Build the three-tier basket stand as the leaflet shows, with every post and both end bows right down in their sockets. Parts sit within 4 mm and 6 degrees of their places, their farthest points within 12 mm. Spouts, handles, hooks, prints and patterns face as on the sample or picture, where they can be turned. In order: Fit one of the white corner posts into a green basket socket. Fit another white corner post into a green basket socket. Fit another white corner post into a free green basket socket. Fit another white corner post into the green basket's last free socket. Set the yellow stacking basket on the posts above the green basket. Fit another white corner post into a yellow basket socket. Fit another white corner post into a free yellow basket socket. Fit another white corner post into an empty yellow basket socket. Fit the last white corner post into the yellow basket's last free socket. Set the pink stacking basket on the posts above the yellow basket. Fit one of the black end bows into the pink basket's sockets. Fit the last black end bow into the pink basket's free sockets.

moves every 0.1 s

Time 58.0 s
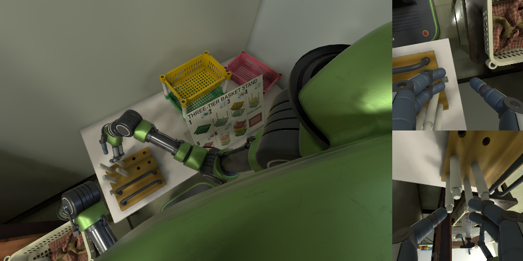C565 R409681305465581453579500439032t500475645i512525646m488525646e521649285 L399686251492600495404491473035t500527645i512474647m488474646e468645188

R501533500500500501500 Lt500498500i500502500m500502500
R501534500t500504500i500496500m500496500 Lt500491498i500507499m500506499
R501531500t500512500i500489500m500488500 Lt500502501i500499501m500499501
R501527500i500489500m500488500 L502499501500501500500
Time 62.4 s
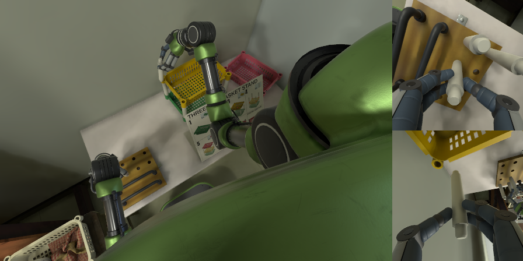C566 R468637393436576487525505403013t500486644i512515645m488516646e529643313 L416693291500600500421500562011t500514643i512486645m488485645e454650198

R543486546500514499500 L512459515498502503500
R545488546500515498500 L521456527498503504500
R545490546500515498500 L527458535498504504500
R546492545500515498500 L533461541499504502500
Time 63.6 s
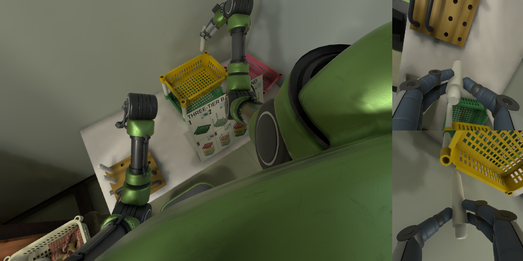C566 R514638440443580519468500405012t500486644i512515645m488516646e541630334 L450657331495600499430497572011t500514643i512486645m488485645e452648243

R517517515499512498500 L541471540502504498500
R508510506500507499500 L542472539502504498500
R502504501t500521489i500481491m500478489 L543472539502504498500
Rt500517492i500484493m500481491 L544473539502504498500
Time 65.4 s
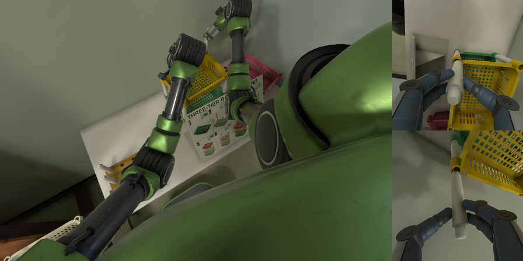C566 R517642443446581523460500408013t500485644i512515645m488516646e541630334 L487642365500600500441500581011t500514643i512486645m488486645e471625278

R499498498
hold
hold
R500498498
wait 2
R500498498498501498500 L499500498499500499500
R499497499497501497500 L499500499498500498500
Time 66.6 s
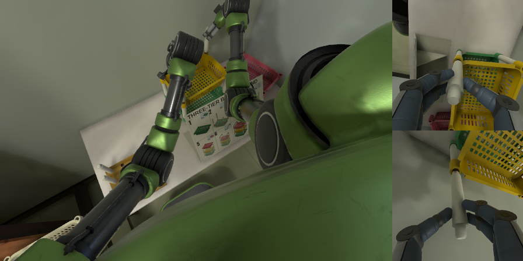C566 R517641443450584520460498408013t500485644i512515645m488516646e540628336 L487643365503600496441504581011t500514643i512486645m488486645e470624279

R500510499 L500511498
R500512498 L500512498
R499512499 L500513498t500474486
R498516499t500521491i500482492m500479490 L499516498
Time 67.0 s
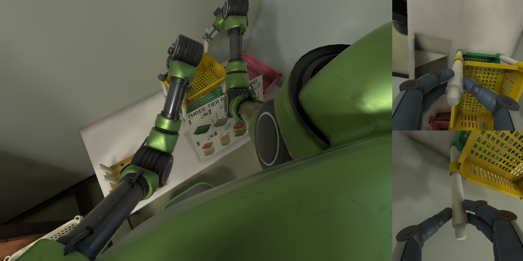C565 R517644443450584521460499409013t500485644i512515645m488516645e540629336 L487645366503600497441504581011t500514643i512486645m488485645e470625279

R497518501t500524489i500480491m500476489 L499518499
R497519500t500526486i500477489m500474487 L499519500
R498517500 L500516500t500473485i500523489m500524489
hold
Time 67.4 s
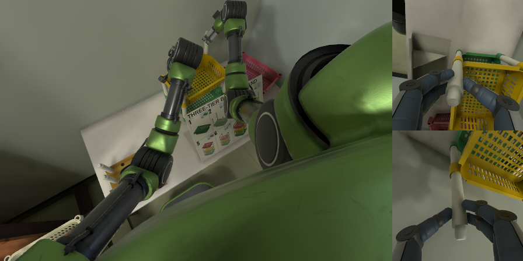C565 R516647445450584521460499409012t500486643i512515645m488516645e540630336 L487647367503600498441504581010t500514642i512486645m488486645e469626280

Rt500528484i500478490m500477490
hold
hold
R500508500499499500500 L499510499
R502504500499499501500t500521489i500482493m500482493 L499505499498500499500t500479490i500518493m500518493
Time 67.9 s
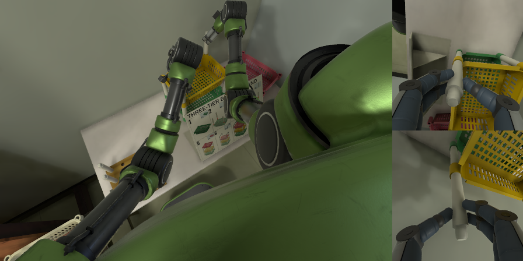C565 R517646445450584521460499408012t500486643i512515645m488516645e540630337 L487647367503600498441504581010t500513642i512486645m488485645e469625280

R502502500t500508497i500494498m500493498 L499504499t500493497i500506498m500507498
R502501500499500501500t500499500i500501500m500501500 L499503499t500501500i500499500m500499500
Rt500498500i500502500m500501500 Lt500502500i500499500m500499500
Rt500497500i500503500m500502500 L500502498t500503500i500498500m500498500
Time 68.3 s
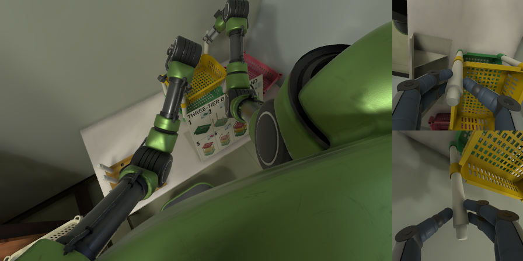C566 R517646444448583520460497408016t500485643i512517645m488519646e541629336 L487647366504600496441506580015t500515643i512484645m488483646e469625279

R500500498t500496500i500503500m500503500 Lt500504500i500497500m500497500
R500496498t500493501i500506501m500505500 L500498498t500507502i500493501m500493501
R500484498t500493502m500505500 L499486498t500507502i500492501
R500471498m500503500 L499472498t500505502i500494501
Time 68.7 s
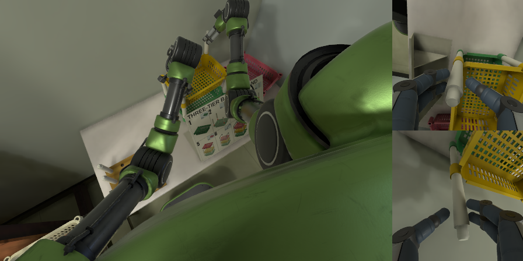C566 R517646443449583519460497408028t500478644i512522646m488523646e541629335 L487646365504600496441506580027t500522644i512478646m488478646e469625278

R500459498t500497501 L499460497501500500500t500503501
R497455496500499500500 L496455495502498500500i500499500
R487454489501494500500 L485461484506493500500
R475456479502489500500 L473471473509487500500
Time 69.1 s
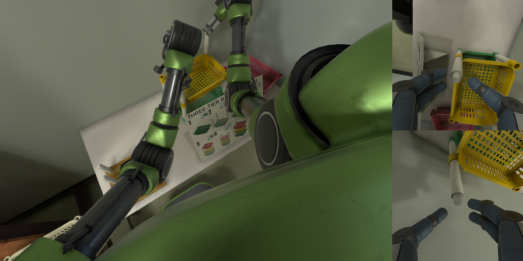C566 R516631442448583519462497408031t500475645i512524646m488524646e540626339 L485632364504600499439504579032t500525645i512475646m488476647e470622281

R462467468502485500500t500499500 L461491461510484500500
R453479460502484500500 L455505455508484501500
R448492457501485500500 L452518452506485501500
R447499456500486501500 L453524453504486501500
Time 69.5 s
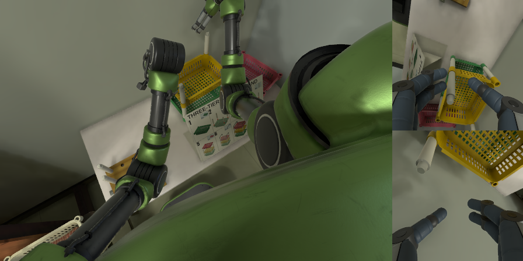C566 R502622430446583512479500402032t500475645i512524646m488524646e535627337 L471632350503599510425495566032t500525645i512475646m488476647e464634270

R448504455499487500500 L454527454503487501500
R449507454499488500500 L455528454501487501500
R450509454499488500500 L456528454500487501500
R450511453500489500500 L456528453500486502500
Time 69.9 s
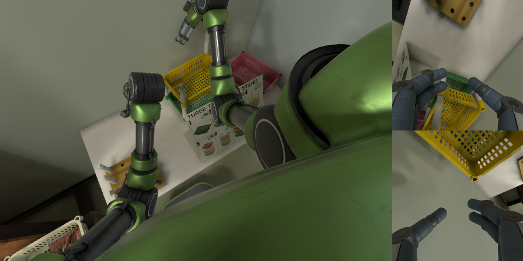C566 R484625415445583503494499400032t500475645i512524646m488524646e529632330 L455641335501599513416493553032t500525645i512475646m488476647e456644254

R451512453499489500500 L457528452499486502500
R451513452499489500500 L458528452499486501500
R452514452499489500500 L458528451498486501500
R453515451499490500500 L459528451498486501500
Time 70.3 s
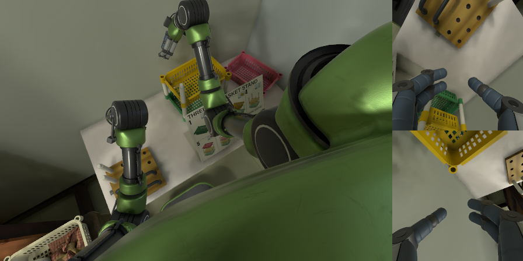C566 R467629399445583495507499400032t500475645i512524646m488524646e523637322 L440651319497599513408493538032t500525645i512475646m488476647e450650237

R454515451499490500500 L460528450497486501500
R455516450499490500500 L462527450497485501500
R456517450499490500500 L463527449497485502500
R457517449499490499500 L464526448497485502500
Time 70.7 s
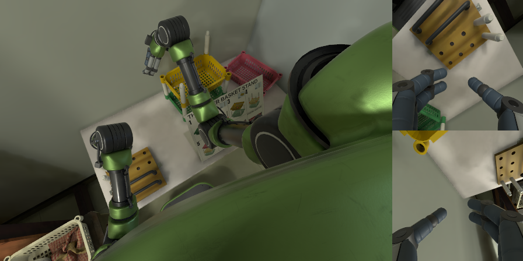C566 R451635382446584488519498402032t500475645i512524646m488524646e519641313 L426661302494599509403493522032t500525645i512475646m488476647e448652219

R458517449499490499500 L465526446497485502500
R459517448500490500500 L466526445497485501500
R460519447500490500500 L468526445497485501500
R462519447500490500500 L470526444497485501500
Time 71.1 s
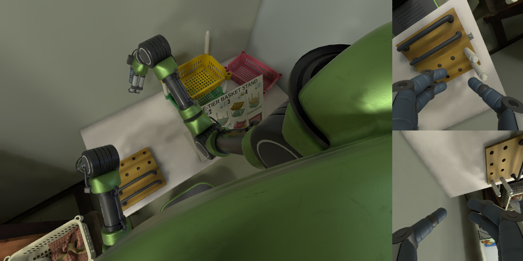C566 R436641364449584481530497405032t500475645i512524646m488524646e516643304 L414670283492600504400492504032t500525645i512475646m488476647e451651202

R463520446499489500500 L472525443496484501500
R464520446499489500500 L474525442496484501500
R465521446500489500500 L477524442496484500500
R466522446500490500500 L481523444497485500500
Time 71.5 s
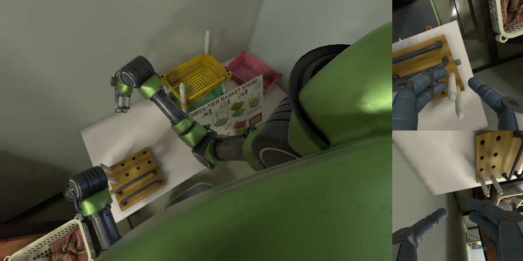C565 R423649345453584474542496410032t500475645i512524646m488524646e514645297 L404679263492600498401492485032t500525645i512475646m488476647e460648191

R467522445500489500500 L486519453498488500500
R468524444500489501500 L490514465498491501500
R470525445500488501500 L495507480
R471527445500487502500 L498503491499497501500
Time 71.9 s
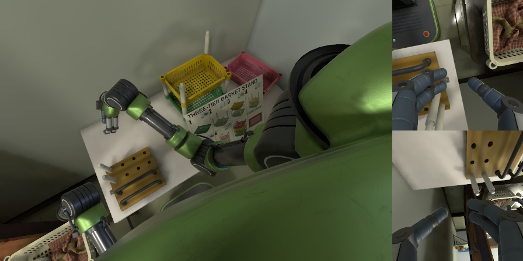C565 R411657326456584469554497416032t500475645i512524646m488524646e513646291 L399685250492600495404492473032t500525645i512475646m488476647e469645187

R472529446500486502500
R473532447499485503500
R476536450499484503500
R479538455499484504500
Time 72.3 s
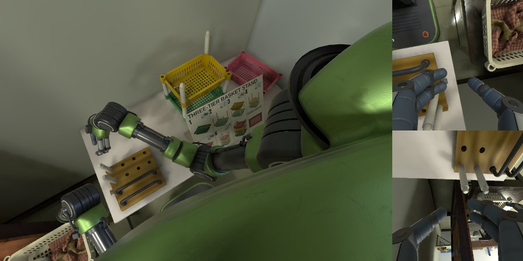C565 R401668307461583461568498427032t500475645i512524646m488524646e512646286 L399685249492600495404491472032t500525645i512475646m488476647e469645187

R484534464499486504500
R489527475499489504500
R494516486499493503500
hold
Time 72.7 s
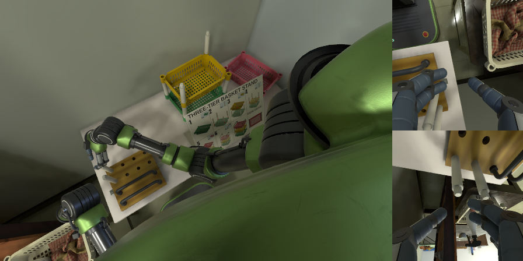C565 R396679297464581454578500438032t500475645i512524646m488524646e511646285 L399685249492600495404491472032t500525645i512475646m488476647e469645187

hold
L501499499
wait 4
R502500500
hold
hold
hold
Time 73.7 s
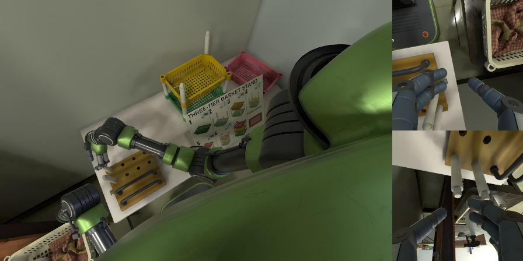C565 R396680297464581454579500439032t500475645i512524646m488524646e511646285 L399685249492600495404491472032t500525645i512475646m488476647e469645187

R502510500
R502522500
R502532500
R501534500t500503500i500497500m500497500
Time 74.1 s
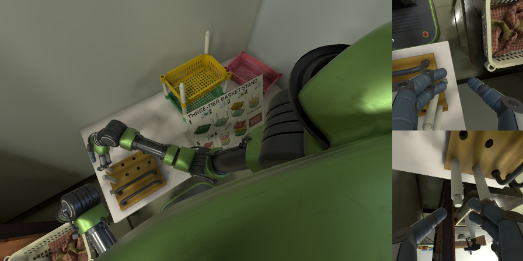C565 R396686297464581454579500439032t500475645i512524646m488524646e512646285 L399685249492600495404491472032t500525645i512475646m488476647e469645187

R501532500t500511500i500489500m500489500
R501527500i500489500
R501518500t500502500i500499500m500499500
R501510500t500508497i500494498m500494498
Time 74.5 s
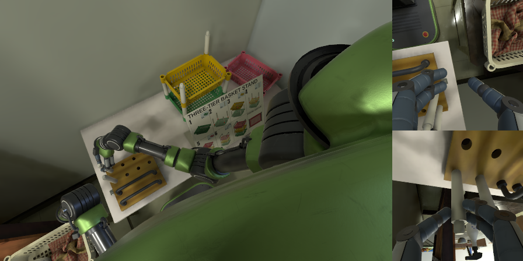C565 R396695297464581454579500439017t500482645i512516647m488517647e512647285 L399685249492600495404491472032t500525645i512475646m488476647e469645187

R502506499t500521490i500484493m500484493
R501500500t500530482i500475488m500474488 L501499502500501500500
R502491500t500528483 L501497511503504499500
R502479501t500527484 L502494523506507499500
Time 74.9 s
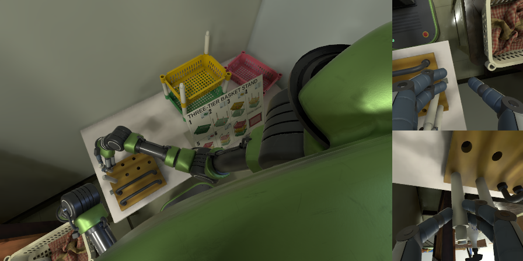C565 R396696297464581454579500439012t500486643i512515646m488516646e512647285 L399685250493600496404492474032t500525645i512475646m488476647e469645187

R506464508500504499500t500526485i500475488m500474488 L503491537510512498500
R512454517500509497500 L504488547513515497500
R519451528500513495500 L505487553514517497500
R525451535500515495500 L506488553515518497500
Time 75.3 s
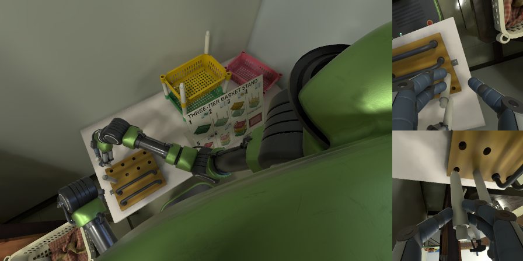C565 R400682302462582457573498432012t500486643i512515646m488516646e514647285 L400682265496599510401497489032t500525645i512475646m488476647e465647191

R529455542500515495500 L506491548515518498500
R532459546500515496500 L505495540514516498500
R535463548500514496500 L503499528512513499500
R537466548500513497500 L502502517509510499500
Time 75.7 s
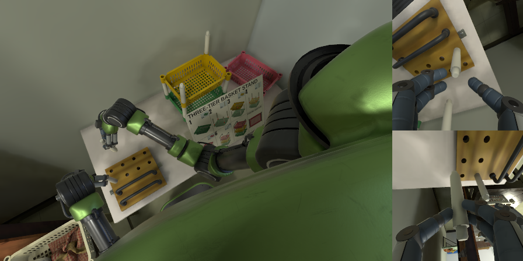C565 R410668318459584464560494420012t500486643i512515646m488516646e516648287 L402680280502597526400500508032t500525645i512475646m488476647e463648194

R536470545500512497500 L501502507506506500500
R533474540500510498500
R527479532500508499500
R521485524500506499500
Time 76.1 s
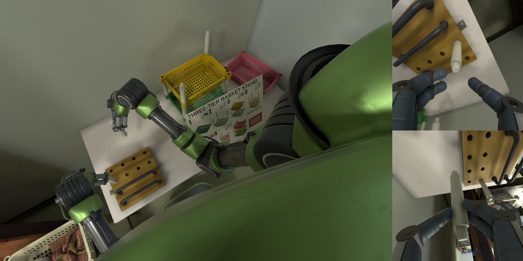C565 R421658332457585469549493413012t500486643i512515646m488516646e518647291 L402680283504595530401500514032t500525645i512475646m488476647e464648193

R513491514
hold
hold
hold
hold
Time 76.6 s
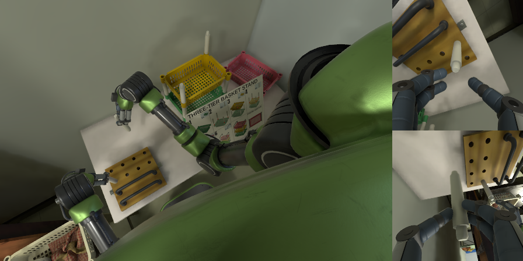C565 R424656336457585470546493411012t500486643i512515646m488516646e518647292 L402680282504595531401500514032t500525645i512475646m488476647e464648193

hold
R509495508501503500500t500526486 L502511500
R518489518502506501500 L502523499
R529483530503509501500 L502532499500500499500
R535479538504511501500 L502533499t500497500i500503500m500504500
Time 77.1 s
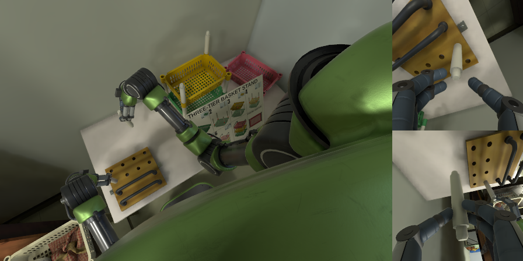C565 R429653341454585474541494409012t500486643i512515646m488516646e520648293 L402687282504595530401500514032t500525645i512475646m488476647e465647192

R541476542504512501500 L501530500t500489500i500511500m500512500
R543476543504513501500 L501526499m500512500
R545477541504513501500 L500518499t500494500i500510500m500505500
R547479540504514501500 L501510499t500501500i500499500
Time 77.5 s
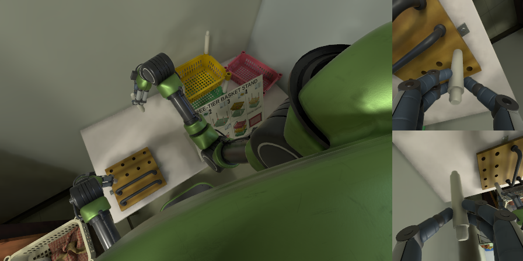C565 R443645357450586486526499404012t500486643i512515646m488516646e523648296 L402696282505595531401500514015t500517645i512484647m488485647e465647191

R549480539504514501500 L501506499t500488495i500508497m500509496
R550482538504514501500 L501502499t500476487i500517492m500519491
R551483536504514501500 L500492499t500469481i500524488m500526487
R553485535504514501500t500525487m500473487 L501480501t500471483i500524489
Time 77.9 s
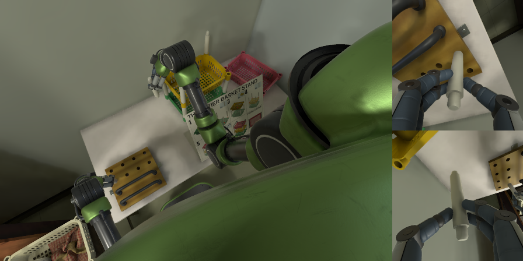C565 R460639371447585498510504401012t500486643i512515646m488516646e527648298 L402697282505595530401501514011t500514643i512485645m488486646e465647191

R555487533503514501500 L504465511499501502500
R556489531502514501500 L508457522498503504500
R557490530502514501500 L512456536498504505500
R558492529502515502500 L516459545498504504500
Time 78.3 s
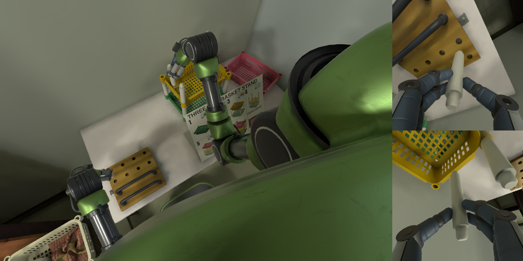C565 R480635382447584510493507400012t500486643i512515646m488516646e532648301 L404684289502596529401497516011t500514643i512485646m488486646e459649195

R559493528502515502500 L519463552499503503500
R560494526502514502500 L522466555500503503500
R560495524501514501500 L524469556501503502500
R561496522501514501500 L525471557502503501500
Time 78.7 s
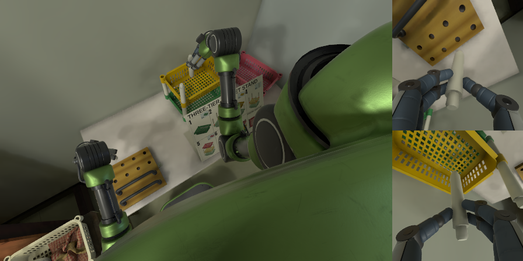C566 R501633392447582520476508403012t500486643i512515646m488516646e537648302 L411672307499596528402493520011t500514643i512485646m488486646e450652211

R562499521500514501500 L525473556502504500500
R562500520500514502500 L526474556503504500500
R562503519499515502500 L527474556503504500500
R561506518498515502500 L528474556503503499500
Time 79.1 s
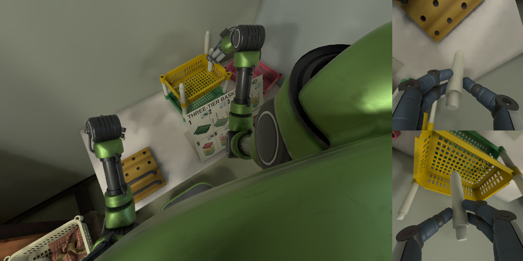C566 R522633400449581529459507409012t500486643i512515646m488516646e543647304 L420663328500595531403492524011t500514643i512485646m488486646e446651230

R558512516497516502500 L528474555503503499500
R552517514497517503500 L528475555503503499500t500473485
R540520510497515502500 L529475555503504499500
R527518505497512502500 L529475555502504499500
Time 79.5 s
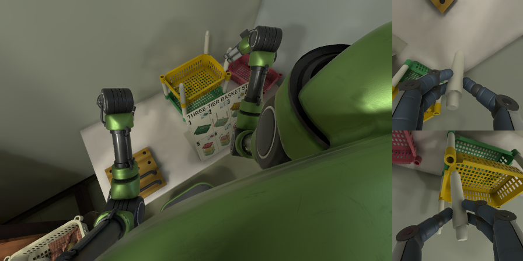C566 R541639405453581535442502418012t500486643i512515646m488516646e547647304 L430654347502594533404492527011t500514643i512485645m488486646e447646249

R514511502 L529476555502504499500
L529476555502504499500
L530477555502504498500
L531478555502504498500
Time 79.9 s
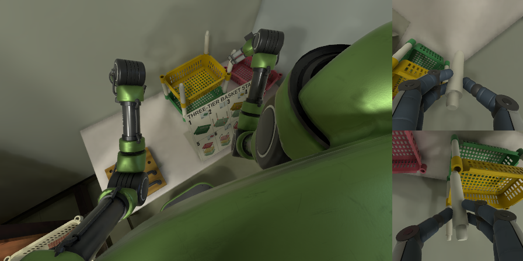C566 R545642406454581536438500422012t500486643i512515646m488516646e547647303 L441646367505594534406493532011t500514643i512485645m488486646e451637267

R499499498 L531480555501504498500
L531482555500504498500
L530488556499504498500
L529494554497504497500
